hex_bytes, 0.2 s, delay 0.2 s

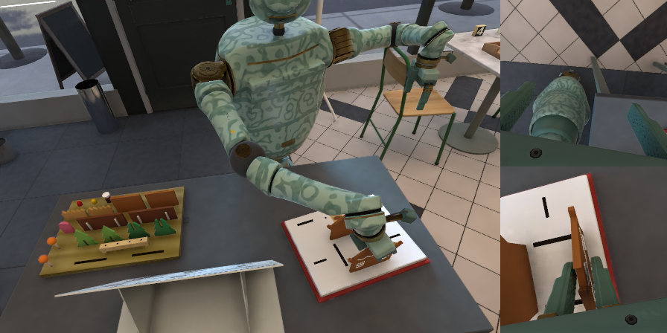R 278 670 383, 39 91 13, 30 0 -96, 19. L 550 563 913, 0 100 0, -4 0 -100, 110. Base. Camera 763, -5 69 73, 100 7 0

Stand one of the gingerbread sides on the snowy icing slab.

8728026DC800800800D2F800800800800800800000800800800
